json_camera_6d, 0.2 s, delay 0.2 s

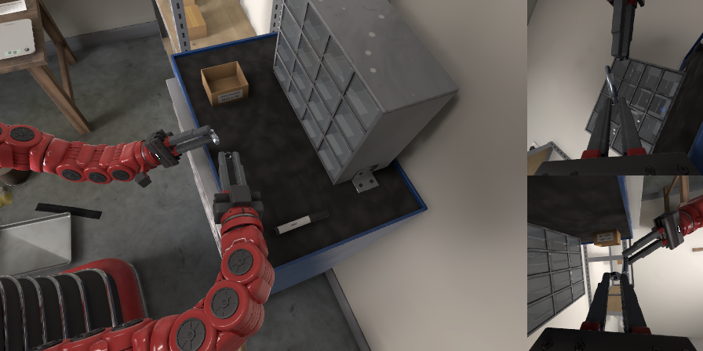R -69 -33 617, -20 -76 62, -96 2 -28, 16. L -123 -90 680, 91 -25 -32, 41 66 64, 12. Camera 699, 8 -43 -90
{"right": {"position": [-0.069, -0.033, 0.617], "rotation": [-0.200, 0.649, 0.734, -0.959, 0.022, -0.282], "gripper": 0.016}, "left": {"position": [-0.123, -0.090, 0.680], "rotation": [-0.054, 0.713, -0.699, 0.406, 0.655, 0.637], "gripper": 0.012}}

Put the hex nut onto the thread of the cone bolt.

{"right": {"position": [-0.085, -0.050, 0.606], "rotation": [-0.190, 0.544, 0.817, -0.948, 0.113, -0.296], "gripper": 0.000}, "left": {"position": [-0.123, -0.091, 0.685], "rotation": [-0.098, 0.700, -0.708, 0.391, 0.681, 0.619], "gripper": 0.000}}
